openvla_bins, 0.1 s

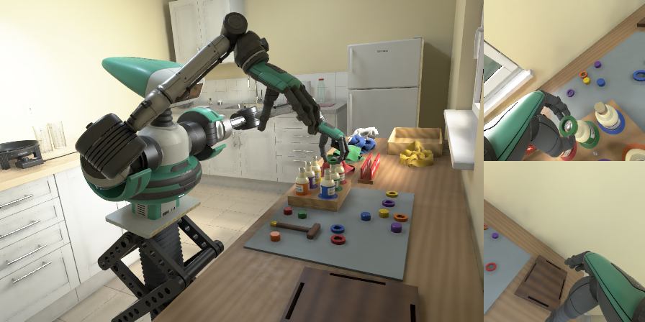R 95 -72 701, 7 96 28, 88 7 -47, 96, tips 15 -12 123, 21 106 124, 4 106 125, -13 107 122, -28 104 102. L 328 -7 1206, 8 96 26, -88 -6 47, 33, tips 15 -22 124, 24 -69 126, 6 -70 125, -10 -43 56, -22 -42 51. Base. Camera 509, -8 -96 -27

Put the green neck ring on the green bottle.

128 128 128 128 128 128 255 128 128 128 128 128 128 128 128 128 128 128 128 128 128 128 129 136 130 128 128 128 47 128 128 128 128 128 128 128 128 128 128 128 128 128 128 128 128 128 128
